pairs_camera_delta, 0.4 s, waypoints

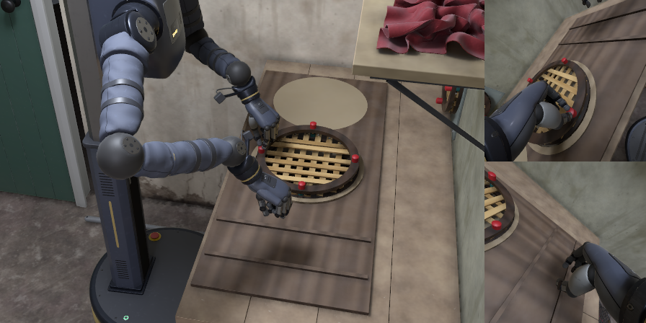R 82 130 1670, 1 77 63, 98 12 -16, 14, tips 15 26 124, 15 67 126, 6 43 74, -10 40 66, -21 39 60. L 59 -53 1973, 1 78 62, -74 -41 53, 0, tips 14 -38 125, 16 -56 126, 6 -44 74, -10 -40 66, -22 -39 59. Base. Camera 1285, -1 -77 -63

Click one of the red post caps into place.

R: position x=+2 y=+0 z=+0 rotation rx=+0.0 ry=-0.1 rz=+0.1 grip=+1 thumb thumb_x=+0 thumb_y=+0 thumb_z=+0 index index_x=+0 index_y=+0 index_z=+0 middle middle_x=+0 middle_y=+0 middle_z=+0 ring ring_x=+0 ring_y=+0 ring_z=-1 little little_x=+0 little_y=+0 little_z=+0 | L: position x=+1 y=-11 z=-8 rotation rx=+0.6 ry=-0.4 rz=+0.3 grip=+1 thumb thumb_x=+3 thumb_y=-3 thumb_z=+0 index index_x=+0 index_y=-1 index_z=+0 middle middle_x=+0 middle_y=+0 middle_z=+0 ring ring_x=+0 ring_y=+0 ring_z=+0 little little_x=+0 little_y=+0 little_z=+0 | base forward=+0 left=+0 turn_left=+0.0
